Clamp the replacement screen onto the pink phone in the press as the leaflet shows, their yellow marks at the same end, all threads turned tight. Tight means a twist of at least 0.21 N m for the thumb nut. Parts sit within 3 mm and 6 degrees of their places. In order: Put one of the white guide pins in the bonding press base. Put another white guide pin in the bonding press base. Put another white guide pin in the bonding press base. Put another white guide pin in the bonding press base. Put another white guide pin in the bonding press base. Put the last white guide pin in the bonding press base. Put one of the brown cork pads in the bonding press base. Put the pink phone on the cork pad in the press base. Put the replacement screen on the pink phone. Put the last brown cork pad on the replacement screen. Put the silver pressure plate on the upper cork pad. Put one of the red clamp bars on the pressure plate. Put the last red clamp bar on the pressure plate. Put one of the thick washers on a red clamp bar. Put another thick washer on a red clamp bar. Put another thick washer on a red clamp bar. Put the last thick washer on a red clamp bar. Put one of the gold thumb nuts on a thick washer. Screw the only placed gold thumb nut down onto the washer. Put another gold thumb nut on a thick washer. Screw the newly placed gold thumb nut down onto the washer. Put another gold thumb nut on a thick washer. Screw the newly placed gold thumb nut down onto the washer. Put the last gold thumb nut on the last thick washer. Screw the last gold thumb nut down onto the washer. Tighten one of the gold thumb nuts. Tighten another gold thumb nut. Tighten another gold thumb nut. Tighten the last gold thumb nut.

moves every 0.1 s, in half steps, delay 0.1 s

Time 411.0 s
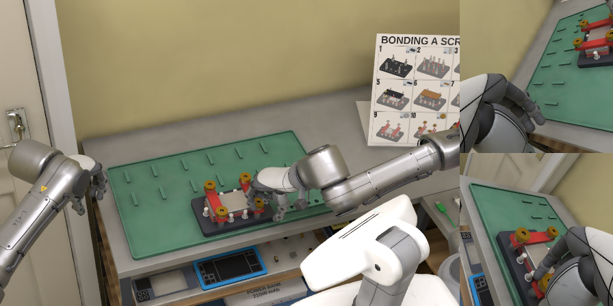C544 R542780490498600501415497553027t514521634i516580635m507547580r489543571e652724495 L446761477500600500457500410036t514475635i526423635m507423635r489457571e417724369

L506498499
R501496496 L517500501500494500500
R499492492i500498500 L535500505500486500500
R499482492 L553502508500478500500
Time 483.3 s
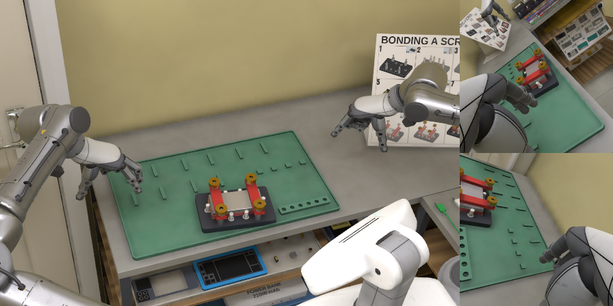C544 R598761533499600500410499543074t509490633i517612634m507547580r489543571e690706468 L455761484499600500406499466104t509510633i526387635m506387636r489456571e423713392

hold
hold
hold
hold
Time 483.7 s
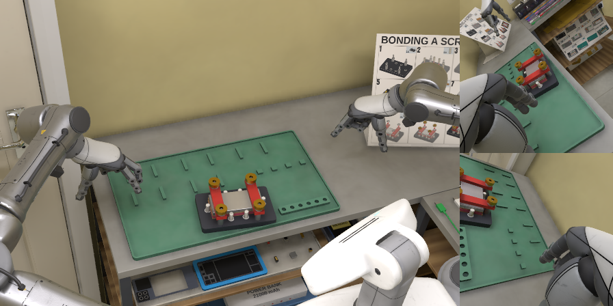C544 R598761533499600500410499543074t509490633i517612634m507547580r489543571e691706468 L455761484499600500406499466104t509510633i526387635m506387636r489456571e423713392

hold
hold
hold
hold
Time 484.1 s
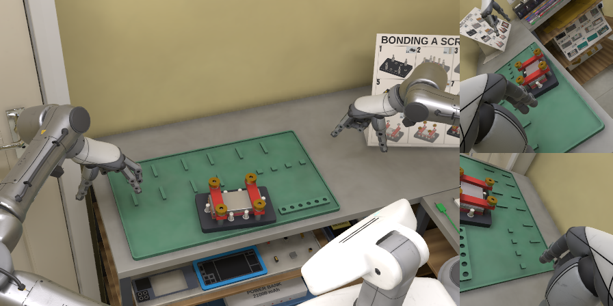C544 R598761533499600500410499543074t509490633i517612634m507547580r489543571e691706468 L455761484499600500406499466104t509510633i526387635m506387636r489456571e423713392

done
